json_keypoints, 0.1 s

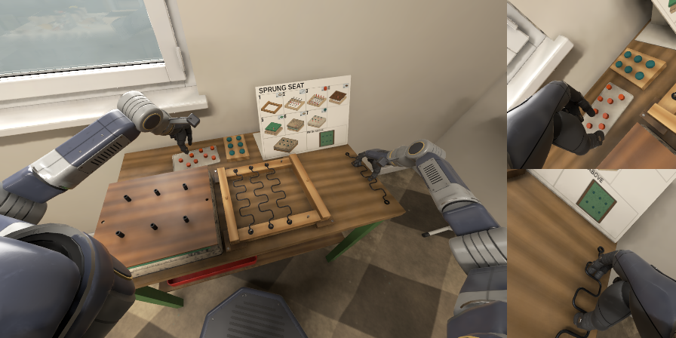R 680 -341 16, 0 0 -100, 90 43 0, 66, tips 15 6 125, 24 87 126, 6 87 126, -10 41 66, -22 39 59. L 529 330 171, 0 0 -100, -99 -14 0, 14, tips 15 -26 124, 15 -67 125, 6 -44 75, -10 -40 66, -21 -39 59. Base. Head 11 50. Camera 110 15 611, 63 13 -77, 19 -98 0
{"right": {"points": [679.8, -340.8, 136.0, 640.9, -359.4, 16.0, 718.5, -322.2, 16.0], "thumb": [14.9, 6.0, 124.6], "index": [23.8, 87.3, 125.6], "middle": [5.9, 86.6, 125.5], "ring": [-9.8, 40.5, 65.7], "little": [-21.6, 38.9, 59.2]}, "left": {"points": [528.6, 329.7, 290.7, 511.5, 327.1, 170.8, 545.6, 331.9, 170.7], "thumb": [15.3, -25.9, 124.4], "index": [15.1, -67.1, 125.0], "middle": [6.2, -43.6, 74.8], "ring": [-9.6, -40.1, 66.4], "little": [-21.4, -38.7, 59.3]}, "base": [0.0, 0.0, 0.000], "head": [0.196, 0.870]}

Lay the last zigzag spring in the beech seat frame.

{"right": {"points": [679.7, -340.8, 136.1, 643.7, -358.1, 16.2, 715.7, -323.6, 16.1], "thumb": [14.9, 9.0, 124.6], "index": [23.8, 83.3, 125.6], "middle": [6.0, 81.6, 125.5], "ring": [-10.0, 40.7, 65.3], "little": [-21.4, 38.9, 59.2]}, "left": {"points": [528.6, 329.7, 290.7, 511.4, 327.0, 170.8, 545.8, 331.8, 170.7], "thumb": [15.3, -25.8, 124.6], "index": [15.2, -67.1, 124.8], "middle": [6.2, -43.6, 75.0], "ring": [-9.7, -40.2, 66.5], "little": [-21.2, -38.7, 59.2]}}
